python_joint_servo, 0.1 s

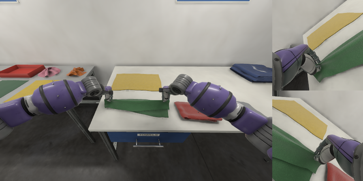R joints 83 43 -60 98 38 -75 52, 597 -185 857, -3 0 -100, 100 -5 -3, 0, tips 17 41 123, 21 58 125, 5 56 124, -13 52 122. L joints 95 46 -79 97 43 -62 56, 604 175 852, 2 0 -100, -100 6 -2, 5, tips 15 -40 122, 21 -61 125, 4 -60 125, -13 -57 122. Torso joints 399. Base. Head 0 40. Camera 182 0 1288, 76 0 -65, 0 -100 0
right.servo_j([1.454, 0.743, -1.042, 1.706, 0.668, -1.305, 0.900])
right.gripper.move(0.000)
right.move_thumb(0.017, 0.041, 0.123)
right.move_index(0.021, 0.058, 0.125)
right.move_middle(0.005, 0.056, 0.124)
right.move_ring(-0.013, 0.052, 0.122)
left.servo_j([1.663, 0.807, -1.372, 1.699, 0.748, -1.080, 0.971])
left.gripper.move(0.005)
left.move_thumb(0.015, -0.040, 0.122)
left.move_index(0.021, -0.061, 0.125)
left.move_middle(0.004, -0.060, 0.125)
left.move_ring(-0.013, -0.057, 0.122)
torso.move(0.399)
base.move(0.000, 0.000, 0.000)
head.move(0.001, 0.701)

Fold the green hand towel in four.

right.servo_j([1.486, 0.695, -1.042, 1.603, 0.706, -1.304, 0.842])
right.move_thumb(0.017, 0.053, 0.118)
right.move_index(0.020, 0.049, 0.122)
right.move_middle(0.004, 0.053, 0.123)
left.servo_j([1.658, 0.803, -1.373, 1.695, 0.741, -1.076, 0.974])
left.gripper.move(0.000)
left.move_thumb(0.017, -0.049, 0.119)
left.move_index(0.020, -0.052, 0.122)
left.move_middle(0.004, -0.057, 0.123)
left.move_ring(-0.013, -0.056, 0.122)
